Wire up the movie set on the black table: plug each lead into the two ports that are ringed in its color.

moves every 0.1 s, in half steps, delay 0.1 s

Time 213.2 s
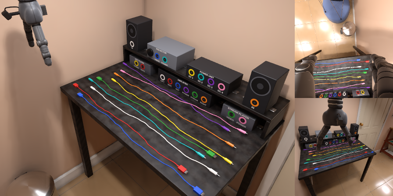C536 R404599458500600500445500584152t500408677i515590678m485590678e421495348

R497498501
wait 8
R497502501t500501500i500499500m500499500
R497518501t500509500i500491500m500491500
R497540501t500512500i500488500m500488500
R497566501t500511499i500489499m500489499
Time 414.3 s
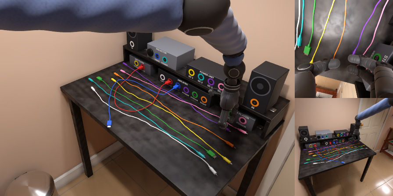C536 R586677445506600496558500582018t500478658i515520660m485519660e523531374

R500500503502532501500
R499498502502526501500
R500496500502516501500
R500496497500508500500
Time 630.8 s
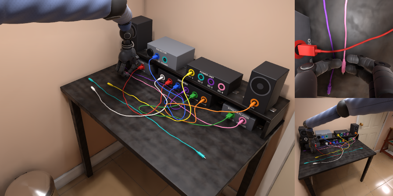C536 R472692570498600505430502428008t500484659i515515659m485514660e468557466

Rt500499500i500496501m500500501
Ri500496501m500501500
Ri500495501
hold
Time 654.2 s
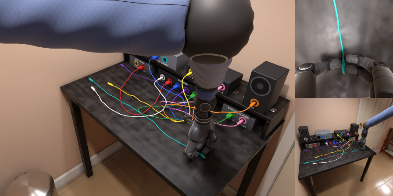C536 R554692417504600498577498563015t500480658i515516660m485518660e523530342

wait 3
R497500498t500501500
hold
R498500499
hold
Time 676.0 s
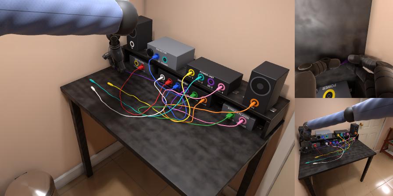C536 R457689582500595530442476578018t500479658i515520660m485520677e478567455

R499474494m500515499
R501454493498496499500m500515483
R502446491498484499500
R501452493496472499500m500503487
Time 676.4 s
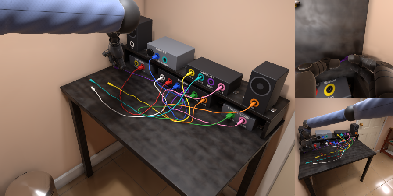C536 R457681581499596530437476574024t500479658i515520660m485531664e480563453

R499468492494466498500m500494496
R497480495495464496500m500489499
R498490493495464496500t500501499i500498499m500499499
R497490495495464496500t500509495i500492496m500496497e480486525
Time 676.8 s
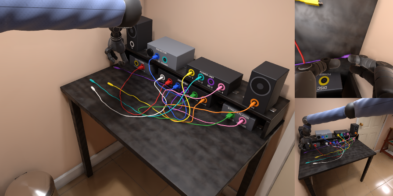C536 R457677579494597525419480556021t500479658i515520660m485525660e480559455

R494490495497462495500t500500501i500500501m500495500
R492490497497462495500i500502501m500496501
R494492498497464495500t500495503i500504502m500497502
R496492499497464495500m500497501
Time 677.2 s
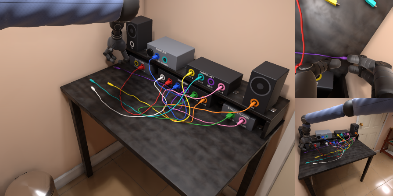C536 R456676579491597520406485531018t500480659i515519660m485522660e478556458

R496494502497462495500t500499500m500498500
R493496505498464493500
R492496507498464493500
R494494508499464494500
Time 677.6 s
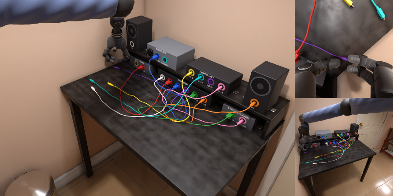C536 R455676580490598516401489503018t500479659i515519660m485520660e473554463

R494496508499464494500
R493498509499462494500
R493498512501462493500
R493496515501464493500
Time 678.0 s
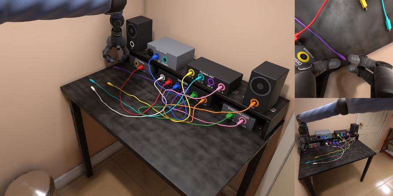C536 R454676583489599513403492478018t500479659i515519660m485520660e468553467

R492498514501464493500
R489498514502464494500
R492496514502468494500
R494496511501472496500
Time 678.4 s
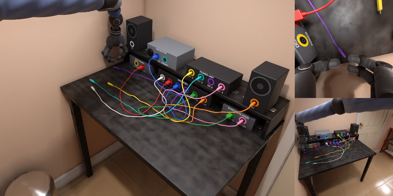C536 R453676587491599511414498450018t500479659i515519660m485520660e459551474

R493498505501480496500
R496498502502488497500
R498496499501494498500
hold
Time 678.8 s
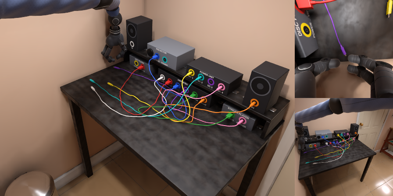C536 R452677589491599511420499440018t500479659i515519660m485520660e457551476

hold
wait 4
R498498493
hold
hold
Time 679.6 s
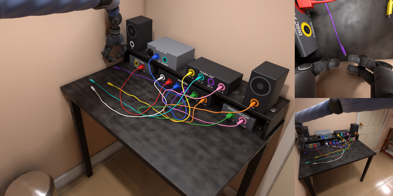C536 R452677588491599511420499440018t500479659i515519660m485520660e457551475

hold
R501500496498494499500
R503504492498486499500
R505508491496478499500
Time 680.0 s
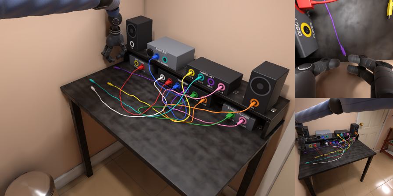C536 R453678588491599510422499438018t500479659i515519660m485520660e456551476

R510512487494474498500
R510516487495470496500e444516529
R514520486495468496500
R513522487497468495500
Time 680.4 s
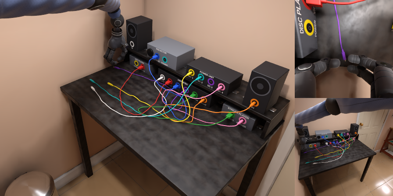C536 R455681586491599505434498425018t500479659i515519660m485520660e450552479

R509526489497470495500
R503528490497478498500
R499528492498486499500
R499524492500494497500
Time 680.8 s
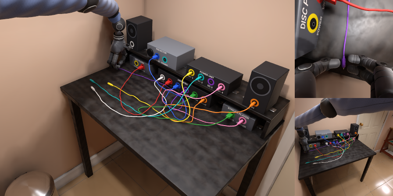C536 R457687585493600500452497412018t500479659i515519660m485520660e440557483

R498516493
R493508492
R493502492
hold
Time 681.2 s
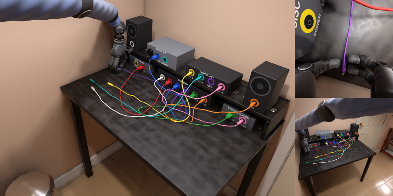C536 R458692585494600500454497411018t500479658i515519660m485520660e435562484

hold
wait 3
R491500493
R489500494
R487500494i500501501
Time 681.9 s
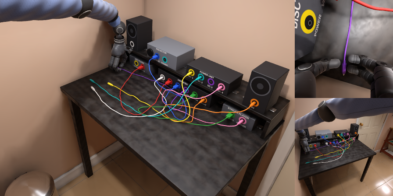C536 R458692585494600500454497411018t500479658i515519660m485520660e435562484

R485500496
R485500496
hold
hold
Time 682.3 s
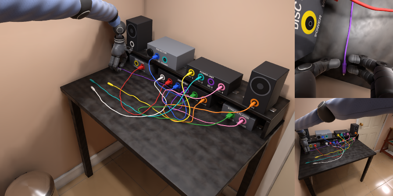C536 R458691585494600500453497412018t500479659i515520660m485520660e433563485

R484502495
R484504495
hold
Ri500499500
Ri500499500
Ri500499500
R482502496t500504500i500496500m500496500
Rt500505500i500495500m500495500
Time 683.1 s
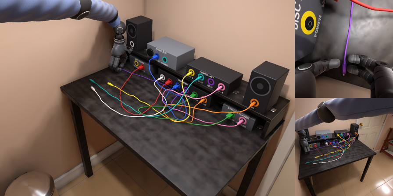C536 R459692585494600500453497412018t500479659i515519660m485520660e433563485

Ri500495500m500495500
Rt500504500i500495500m500495500
Rt500503500i500495500m500495500
Rt500503500i500495500m500498500
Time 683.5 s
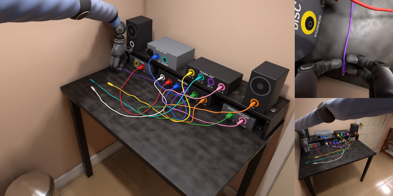C536 R459692585494600500453498412006t500485659i515513660m485514660e433563485

Rt500498500i500495500m500501500
Ri500495500
Ri500495500
Ri500495500
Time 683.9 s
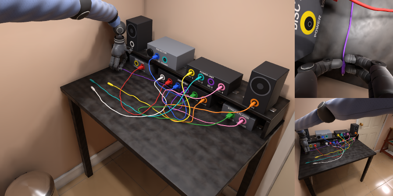C536 R459692585494600500453497412005t500484658i515508660m485514660e433563485

Ri500496500
Rt500509496i500495497m500492496
Rt500518490i500489492m500485492
Rt500524484i500483488m500480488
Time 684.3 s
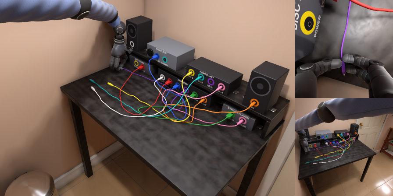C536 R459692585494600500453497412002t500484658i515504659m485514660e433563485

Rt500519487i500485490m500482490
R481496498t500516490i500488493m500484492
R481488498m500485492
R481474498
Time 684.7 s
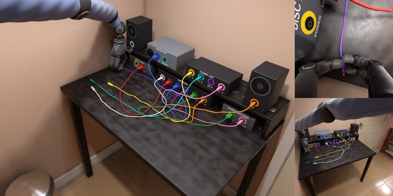C536 R459692585494600500453497412000t500487658i515504659m485512660e434563485

R483460502t500517489i500487492m500484492
R495492493500500500500t500519487i500485490m500482490
hold
Rt500520487
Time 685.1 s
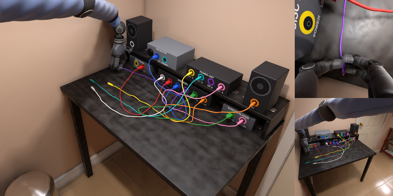C536 R459691584494600499453497412000t500487658i515503659m485512660e435561484

hold
hold
R504492475t500519487i500485490m500482490
R508488455502502501500t500516489i500487492m500484492
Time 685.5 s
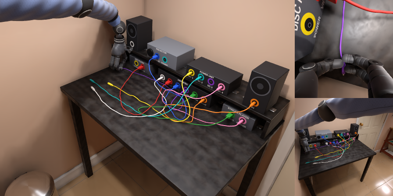C536 R458691583494600499454497411000t500488658i515503659m485512660e440559483

R507486434502504501500t500519487i500485490m500482490
R492486427502504501500t500521485i500484489m500480489
R485490435502504501500t500523483i500482487m500478487
R480498451500504503500
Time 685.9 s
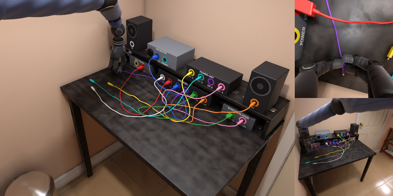C536 R458689570495600501451498413000t500488658i515503659m485512660e464551471

R480506467499504502500t500522484i500483488m500480488
R485508480t500519487i500486490m500482490
R492506488t500517489i500487492m500484492
hold
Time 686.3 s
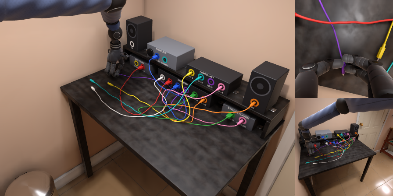C536 R455691565494600501449498414000t500488658i515503660m485512660e468551468

hold
hold
hold
R497496498
hold
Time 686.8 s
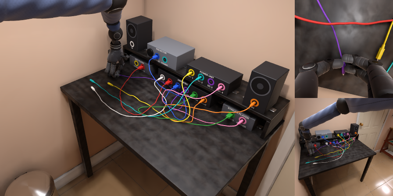C536 R455691565494600501449497414000t500487659i515503660m485512661e469551467

R496496499
R496496499
hold
hold
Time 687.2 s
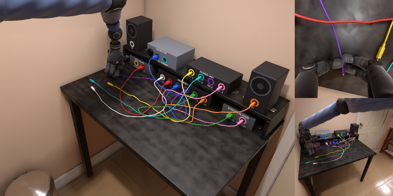C536 R455691565494600501449497414000t500487659i515503660m485512661e468551467

Rt500515490i500489493m500486492
Rt500506495i500500497m500494496
Rt500495499i500512499m500504498
Rt500492500i500516500m500507499
Rt500491501i500515501m500507500
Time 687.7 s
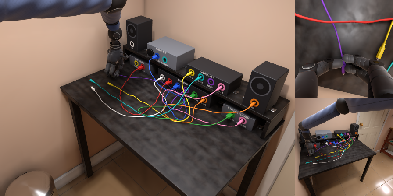C536 R455691565494600501449497414004t500485658i515510659m485514659e468551467

Rt500495501i500508501
Ri500502500
hold
Ri500499500
Rt500501500
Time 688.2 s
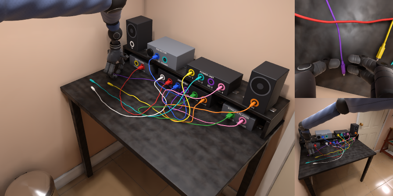C536 R455691565494600501449497414018t500479659i515520660m485519660e468551468

hold
hold
Rm500499500
hold
R500496497
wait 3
R500498497
R500500497
hold
hold
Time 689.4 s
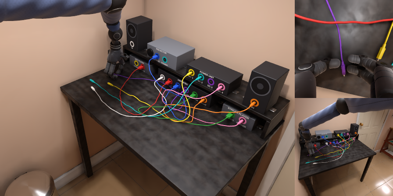C536 R455692565494600501449497414018t500479659i515520660m485519660e468552468

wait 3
R493498499500494500500t500499500
R492498501500486500500
R490498503500484500500
R490498503501486498500
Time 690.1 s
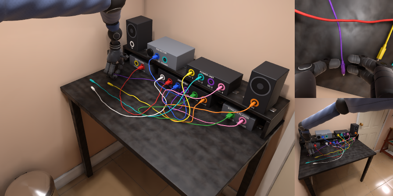C536 R454692565494600500454497411018t500479658i515519660m485519660e467551468

hold
hold
hold
Rt500505500i500496500m500495500
hold
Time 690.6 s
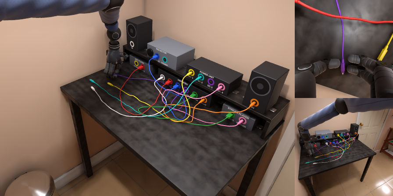C536 R453692566494600500459498409018t500479658i515519660m485519660e466551469

Ri500496500m500495500
Rt500503500i500496500m500495500
Rt500503501i500496501m500495500
Rt500498501i500496501m500501500
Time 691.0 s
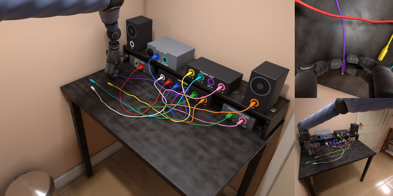C536 R453692566494600500459498409008t500484658i515515659m485514660e466551469

Rt500497500i500496501
Ri500495500
Ri500495500
Ri500495500
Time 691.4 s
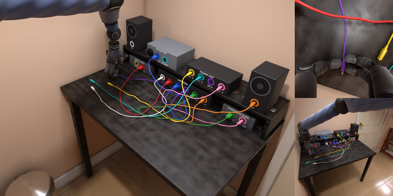C536 R453692566494600500459498409007t500482658i515509660m485514660e466551469

Ri500495500
Ri500495500
Rt500510496i500495497m500493497
Rt500519490i500489492m500485492
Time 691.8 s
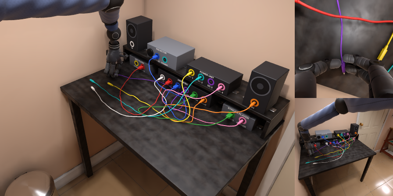C536 R453692566494600500459498409006t500481658i515505660m485515660e466551469

Rt500525484i500483488m500480488
Rt500522486i500483489m500481489
R497494498m500481489
R497488498t500522485i500482488m500481489
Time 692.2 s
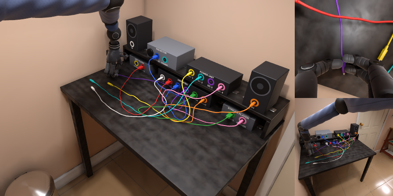C536 R453692566494600500459498409000t500486658i515505659m485513659e466551469

R498478499i500482489
R498468499t500519488i500484491m500484492
R497466498t500517489i500485491m500486492
R498470496m500485492
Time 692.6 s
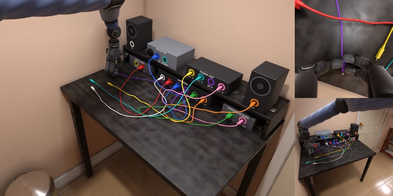C536 R453688566494600500459498409000t500486658i515505660m485512660e468549468

R501480496
R500488497499498502500
R497494498
R497496498500500500500
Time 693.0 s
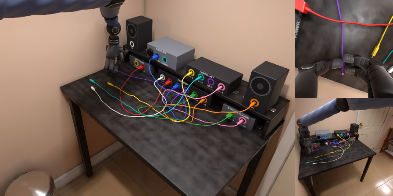C536 R453684566494600500460497408000t500486659i515505660m485511660e469547468

hold
hold
R496478492500504500500
R492460481500510500500
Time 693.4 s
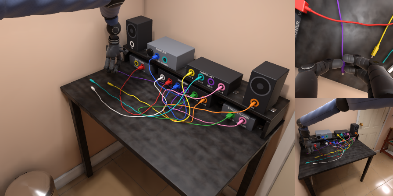C536 R453684566494600500459497409000t500486659i515505660m485511660e469547468

R485452460502520501500
R480456441502528501500
R478462431502534501500t500519488i500484490m500484491
R475466429502538501500t500521486i500482489m500483490e552488447
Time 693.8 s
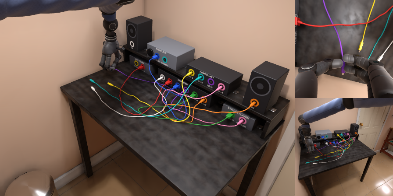C536 R449674555494600503441499419000t500486659i515505661m485511660e483542456

R477470426500538503500t500523483i500480486m500481488
R481472427500536503500t500524482i500479485m500480487
R488476424500536503500
R492478423500538503500
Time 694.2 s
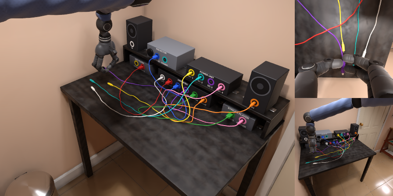C536 R446668539494600506421499439000t500486659i515505661m485511660e495539443

R499480420499538502500
R503484418499536502500
R509484418499536502500e538494439
R517484417499538502500e537492437
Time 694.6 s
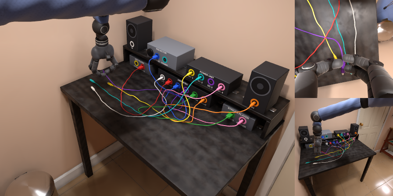C536 R446665523495600508408499461000t500486659i515505661m485511660e502539432

R526482419500538500500e536490435
R536484419500536500500
R548482420499536502500
R558480421497538500500
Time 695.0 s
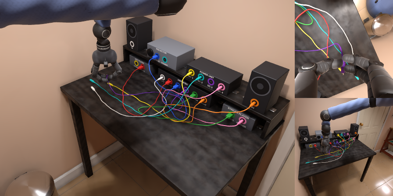C536 R455662504498600510400499492000t500486659i515505660m485511660e513536411

R568478424497536500500
R574476426500534500500
R580472431500534500500t500523483i500480487m500480488
R584468436497532500500t500520486i500483489m500483490
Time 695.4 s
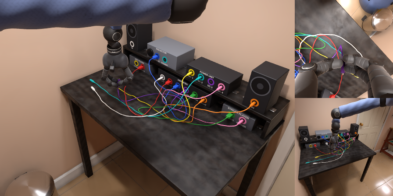C536 R469658490500600510401499516000t500486659i515505660m485511660e519534396

R587464444497528500500t500518488i500484490m500485491
R588464450498526499500t500519487i500483490m500484491
R591464452497524498500t500518488i500484490m500485491
R594464455497524498500t500520487m500484491
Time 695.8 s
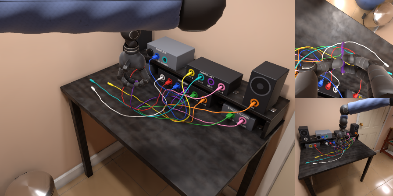C536 R489651478502600508407499537000t500486659i515505661m485511660e523531376

R597464462498524499500
R599470469498522499500i500483489
R601474478498520499500t500519487i500484490
R605478486498520499500
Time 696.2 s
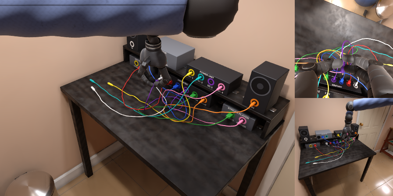C536 R512644470503600506415499552000t500486660i515505661m485511661e524528363

R605482496500520497500
R606488502500518497500t500521485i500482488m500483489
R607490510500518500500t500523483i500480487m500481488
R606496518500518500500t500525481i500479485m500479486
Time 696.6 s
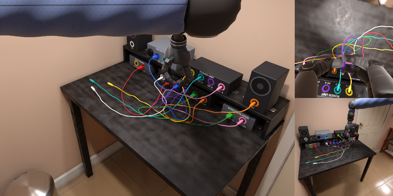C536 R538641471503600505425499566000t500486660i515505661m485511661e524527362

R600506528497518500500
R591516539497518500500
R573534540497514500500
R551546533497510500500
